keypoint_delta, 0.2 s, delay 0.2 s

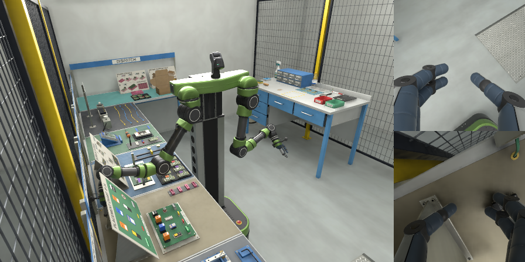R -522 979 1024, 3 99 -12, -12 12 99, 49, tips 0 -13 146, 12 59 147, -12 48 147. L 663 1058 1715, 60 79 -8, -21 6 -97, 35, tips 0 26 146, 12 -25 147, -12 -25 146. Base. Camera 1866, -2 43 90, 100 5 0

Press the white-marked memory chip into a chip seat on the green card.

R505502505506504507497498516t500501500i500500500m500501500 L500500500499500496501500505t500500499i500499500m500500500
